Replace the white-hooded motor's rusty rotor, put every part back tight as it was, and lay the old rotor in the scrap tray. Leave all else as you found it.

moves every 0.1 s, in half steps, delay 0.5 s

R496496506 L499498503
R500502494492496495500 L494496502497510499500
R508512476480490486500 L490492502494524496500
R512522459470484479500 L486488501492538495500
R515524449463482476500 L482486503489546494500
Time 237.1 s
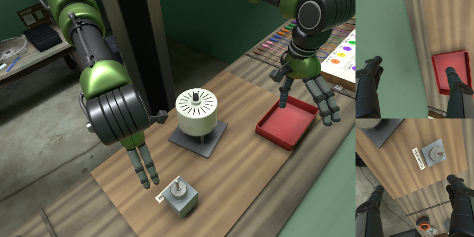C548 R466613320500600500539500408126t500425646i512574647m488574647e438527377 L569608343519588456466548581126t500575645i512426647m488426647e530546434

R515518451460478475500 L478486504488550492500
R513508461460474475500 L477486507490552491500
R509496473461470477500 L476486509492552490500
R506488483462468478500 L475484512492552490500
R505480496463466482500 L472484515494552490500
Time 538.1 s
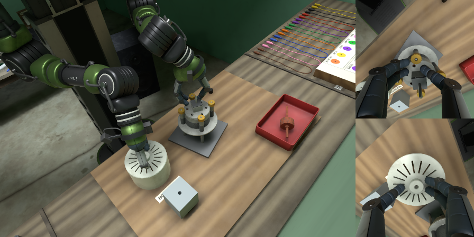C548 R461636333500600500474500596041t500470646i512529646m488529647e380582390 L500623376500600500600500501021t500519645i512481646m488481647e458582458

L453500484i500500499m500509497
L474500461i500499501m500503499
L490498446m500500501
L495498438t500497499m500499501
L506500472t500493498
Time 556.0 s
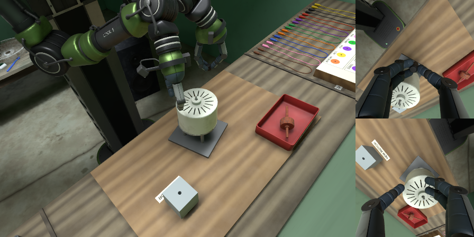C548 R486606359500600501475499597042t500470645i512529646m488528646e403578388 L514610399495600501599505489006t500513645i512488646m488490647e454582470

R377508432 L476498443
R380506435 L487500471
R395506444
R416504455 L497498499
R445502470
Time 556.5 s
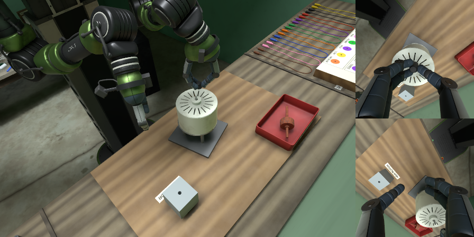C548 R463608345500600500476500597042t500470645i512529646m488528646e384582389 L505607374490599502599510488006t500513645i512489646m488490647e462581452

R470500484
hold
hold
hold
hold
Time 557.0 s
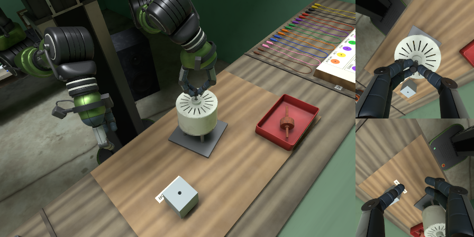C548 R443609333501600501476500597042t500470645i512529646m488528646e371582395 L502607369489599502599511488006t500513645i512489646m488490647e463579446

hold
hold
R501500504
L501500504
hold
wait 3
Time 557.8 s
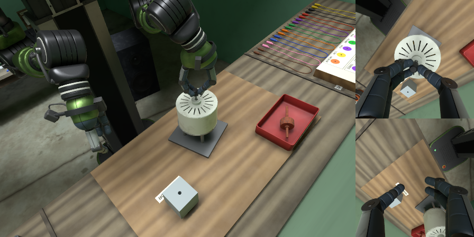C548 R440610331500600500476500597042t500470645i512529646m488528646e370582396 L502607369489599501599511488006t500513645i512489646m488490647e463579446

L498504501
L498508501
L499514503
L499514503501502502500
L501516502
L501514502
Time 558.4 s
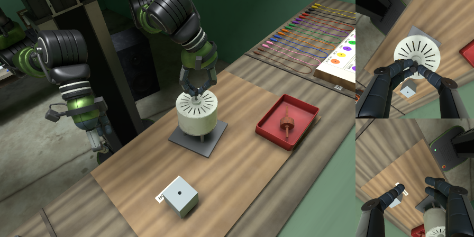C548 R440610331500600500476500597042t500470645i512529646m488528646e370582396 L502607369489599501599511488006t500513645i512489646m488490647e463580447

L501510502500500500500
hold
hold
hold
Lm500508497
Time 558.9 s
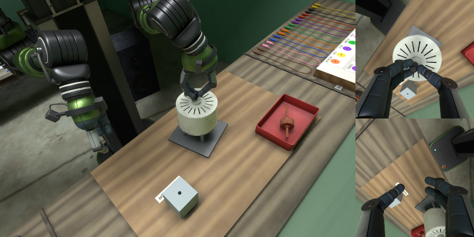C548 R440610331500600500476500597042t500470645i512529646m488528646e370582396 L502610369488599502598512487006t500513645i512489646m488490647e463580447

Lt500486494i500512495m500511496
L499500503t500473485i500522489m500521490
L501500502501500504500t500462472i500533480m500532480
L501502502500500504500t500461470i500534478m500534478
L501502502500500506500t500463472m500533479
L501502502500500506500t500465474i500535477
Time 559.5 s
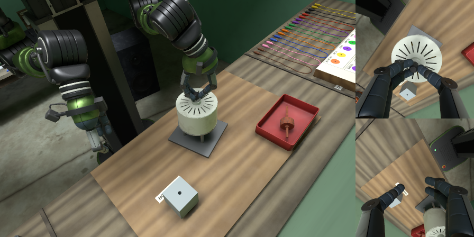C548 R440610331500600500476500597042t500470645i512529646m488528646e370582396 L503611369488599502598512487006t500513645i512489646m488490647e463580447

L501502502t500465475m500534478
L501506502501500504500
L498510501
L498514501
L499518503
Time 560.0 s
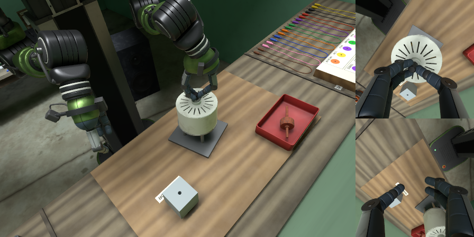C548 R441610331500600500476500597042t500470645i512529646m488528646e370582396 L503612369486599502598514487002t500509642i512489646m488491646e464580447

L499522503
L499524503
L499524503t500464473i500534480
hold
hold
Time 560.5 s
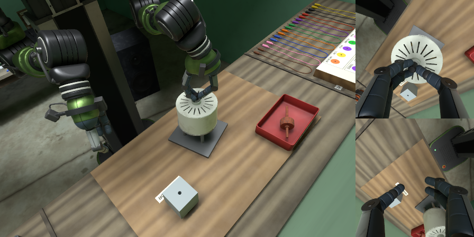C548 R440610332500600500476500597042t500470645i512529646m488528646e370582396 L503612369484599503598516487002t500509642i512489646m488491646e464579446

L497516503
L497508503
L497500503
L497494503
L497494503
R499498503 L497494503
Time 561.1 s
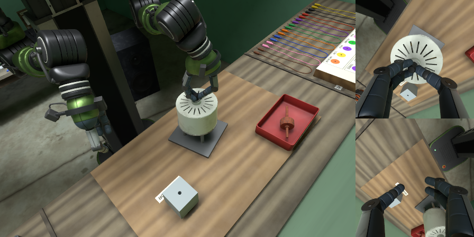C548 R440610332500600500476500597042t500470645i512529646m488528646e370582396 L503613369484599502598517487002t500508642i512488646m488491646e464579446

hold
hold
Lt500472482i500527486m500526486
Lt500490495i500510496m500509496
Lt500501500i500499500m500499500
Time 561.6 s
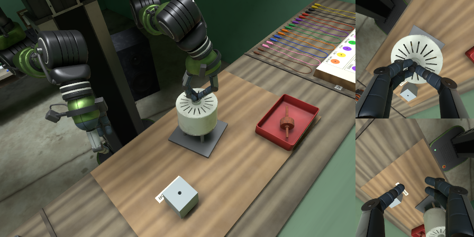C548 R441610331500600500476500597042t500470645i512529646m488528646e370582396 L503612369483599503598517487001t500508642i512488646m488492646e464579446

Lt500502500i500498500m500498500
Lt500502500i500497500m500497500
L500492504t500502500i500496500m500496500
L508468514t500514501i500487499m500482499
L519446531499500498500t500520502i500486500m500479499
L539448562498498494500t500515502i500490500m500481499
L560468593499498492500t500506501m500493500
